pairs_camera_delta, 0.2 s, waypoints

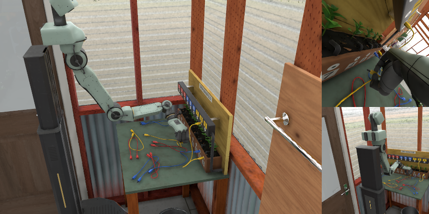R 138 232 1866, 9 98 18, 52 11 -85, 0, tips 23 42 129, 25 67 132, 8 54 76, -13 52 68. Base. Camera 1121, -2 -89 -45

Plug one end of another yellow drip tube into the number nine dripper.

position x=+18 y=+11 z=-18 rotation rx=+2.4 ry=+12.4 rz=-7.9 grip=+1 thumb thumb_x=+3 thumb_y=+23 thumb_z=-13 index index_x=+5 index_y=-23 index_z=-17 middle middle_x=+0 middle_y=+0 middle_z=+0 ring ring_x=+0 ring_y=+0 ring_z=+1 | base forward=+0 left=+0 turn_left=+0.0
